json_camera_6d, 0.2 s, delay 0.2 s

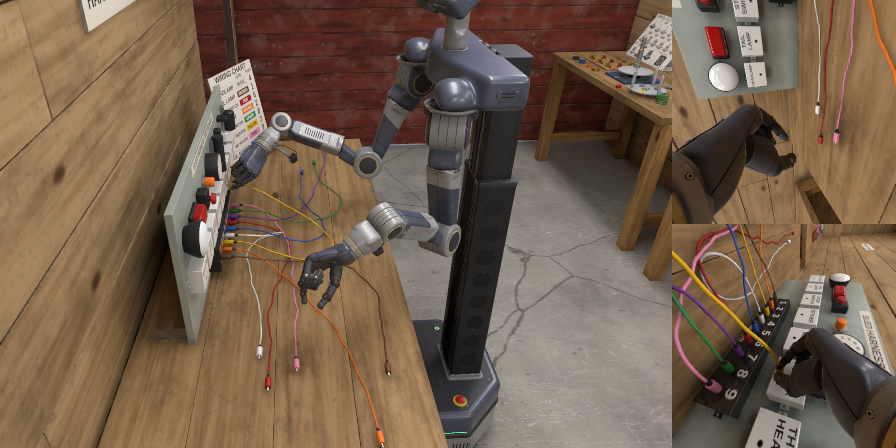R -314 -122 1661, -76 58 28, 8 52 -85, 0, tips 16 36 123, 17 58 125, 6 43 67, -10 40 60, -21 39 54. L -50 169 1187, -29 92 -27, 93 19 -32, 12, tips 15 -27 125, 15 -66 125, 6 -44 75, -10 -40 66, -21 -40 59. Base. Camera 1733, 0 -85 -52
{"right": {"position": [-0.314, -0.122, 1.661], "rotation": [0.643, 0.628, 0.439, 0.079, 0.516, -0.853], "gripper": 0.000, "thumb": [0.016, 0.036, 0.123], "index": [0.017, 0.058, 0.125], "middle": [0.006, 0.043, 0.067], "ring": [-0.010, 0.040, 0.060], "little": [-0.021, 0.039, 0.054]}, "left": {"position": [-0.050, 0.169, 1.187], "rotation": [0.243, 0.343, 0.907, 0.927, 0.195, -0.322], "gripper": 0.012, "thumb": [0.015, -0.027, 0.125], "index": [0.015, -0.066, 0.125], "middle": [0.006, -0.044, 0.075], "ring": [-0.010, -0.040, 0.066], "little": [-0.021, -0.040, 0.059]}, "base": [0.000, 0.000, 0.000]}

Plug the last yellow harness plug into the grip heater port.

{"right": {"position": [-0.327, -0.127, 1.663], "rotation": [0.639, 0.632, 0.439, 0.076, 0.516, -0.853], "gripper": 0.000, "thumb": [0.019, 0.067, 0.108], "index": [0.022, 0.025, 0.107], "middle": [0.006, 0.043, 0.065], "ring": [-0.010, 0.041, 0.058], "little": [-0.021, 0.040, 0.053]}, "left": {"position": [-0.051, 0.169, 1.187], "rotation": [0.244, 0.343, 0.907, 0.927, 0.194, -0.322], "gripper": 0.012, "thumb": [0.015, -0.027, 0.125], "index": [0.015, -0.066, 0.126], "middle": [0.006, -0.044, 0.074], "ring": [-0.010, -0.040, 0.065], "little": [-0.021, -0.040, 0.059]}, "base": [0.000, 0.000, 0.000]}
